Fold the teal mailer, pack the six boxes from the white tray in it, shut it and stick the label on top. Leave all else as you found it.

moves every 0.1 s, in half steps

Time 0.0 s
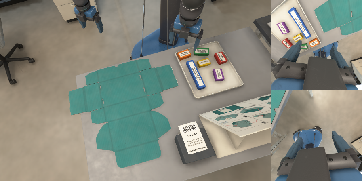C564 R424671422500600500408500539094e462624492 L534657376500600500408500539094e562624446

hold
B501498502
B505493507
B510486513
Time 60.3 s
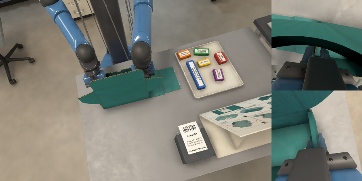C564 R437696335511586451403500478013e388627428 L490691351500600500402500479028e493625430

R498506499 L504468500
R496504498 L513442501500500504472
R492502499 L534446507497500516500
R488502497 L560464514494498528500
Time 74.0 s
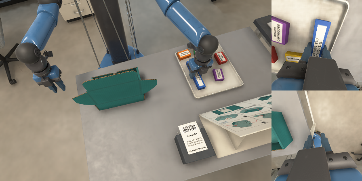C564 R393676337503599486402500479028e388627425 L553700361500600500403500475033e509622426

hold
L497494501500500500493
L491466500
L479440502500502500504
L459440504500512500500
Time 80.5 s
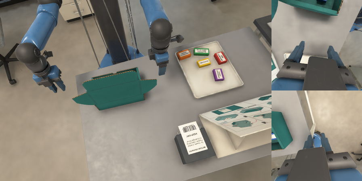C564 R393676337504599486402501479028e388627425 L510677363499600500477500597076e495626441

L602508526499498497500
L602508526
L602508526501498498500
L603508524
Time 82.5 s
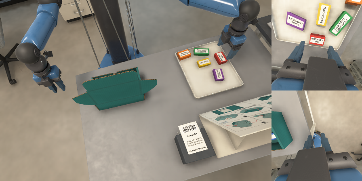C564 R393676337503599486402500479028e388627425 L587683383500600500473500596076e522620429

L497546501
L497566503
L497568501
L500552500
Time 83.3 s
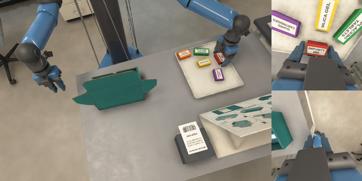C564 R393676337503599486402500479028e388627425 L587700384500600500473500596076e524619428

L500498500500500500477
hold
hold
hold
hold
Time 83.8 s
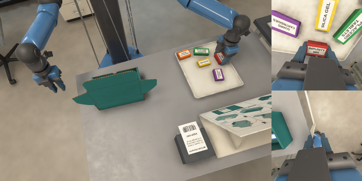C564 R393676337503599486402500479028e388627425 L587700384500600500473500596058e524619428

hold
L498494499
L490466498500500500494
L476440494
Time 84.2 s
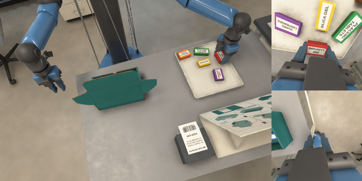C564 R393676337503599486402500479028e388627425 L585694383500600500473500596058e522620429

L447442485500498500500
L417458476500492500500
L401474471500480500500
L400482468501468503500
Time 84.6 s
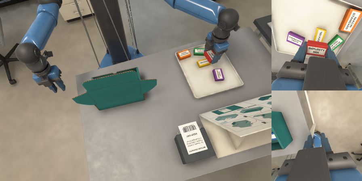C564 R393676337503599486402500479028e388627425 L568686377501600500463501593058e511624433

L400484468501464503500
L400484468499462502500
L399484470499462502500
L399482470499462502500
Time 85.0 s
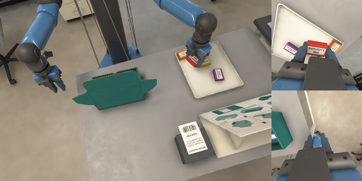C564 R393676337503599486402500479028e388627425 L546682370501600500438501579058e502626437

L399482470499464502500
L399484470499464502500
L398484469501462503500
L398484468501462503500
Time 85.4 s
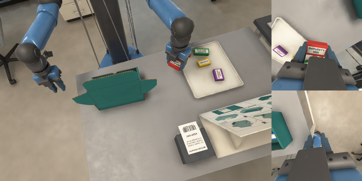C564 R393676337503599486402500479028e388627425 L524678364501600500419500559058e498626439

L400484468499462502500
L400484468500462500500
L399486470500462500500
L397490471499462502500
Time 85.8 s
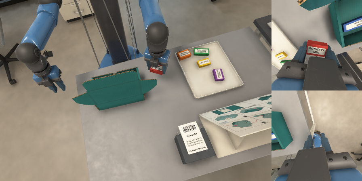C564 R393676337503599486402500479028e388627425 L502675357501600500406501533058e495626436

L397496471499464502500
L397498471501464503500
L398500474501462503500
L398500474499462502500
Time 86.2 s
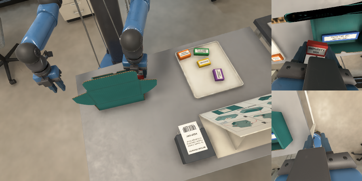C564 R393676337503599486402500479028e388627425 L480675351501600500400501506058e492625430

L395500475499462502500
L396500473499464502500
L398502468500472500500
L403504461500480500500
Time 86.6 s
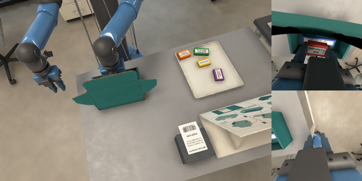C564 R393676337503599486402500479028e388627425 L458675344501600500402501482058e485622420

L417508452
L438512452499496502500
L466508469
hold
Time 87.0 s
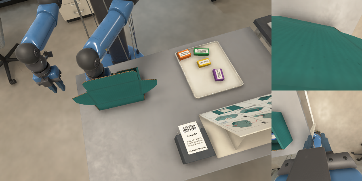C564 R392676337503599486402500479028e388627425 L446677336501600500402501479058e477616409

hold
hold
L500530500
L501560498
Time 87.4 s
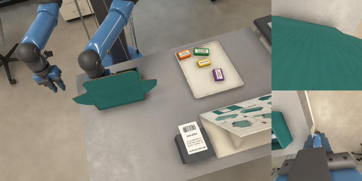C564 R393676337503599486402500479028e388627425 L447682336500600500402500479058e477616409

L501572498
L500572500
L499564502
L499548502
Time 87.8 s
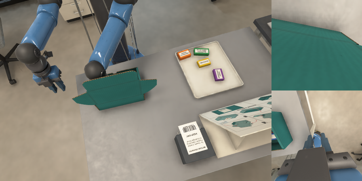C564 R393676337503599486402500479028e388627425 L447697336500600500402501479058e476614406

L500528500
L500512500500500500510
L500504500500500500508
hold
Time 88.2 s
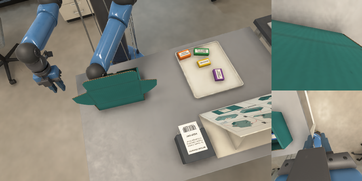C564 R393676337503599486402500479028e388627425 L447700336500600500402500479058e476613405

hold
hold
hold
L500494500
L500466500
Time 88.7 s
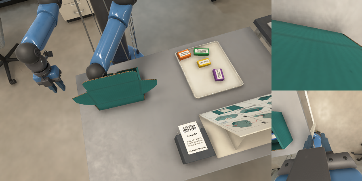C564 R393676337503599486402500479028e388627425 L447699336500600500402500479066e476614405

L502436501
L503416503
L510408507500502500518
L538428519500504500500
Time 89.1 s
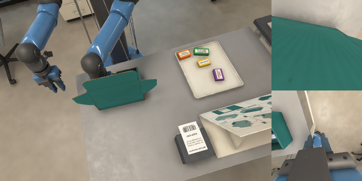C564 R393676337503599486402500479028e388627425 L448682336500600500402500480066e478617410

L568456535502506501500
L586482543502506501500
L593494546501508498500
L594500549501508498500
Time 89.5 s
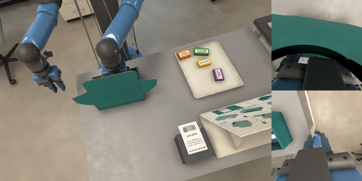C564 R393676337504599486402501479028e388627425 L465676345500600500401500485084e486622422

L592500548501506498500
L591500545501506498500
L591500545500508500500
L591500545500508500500
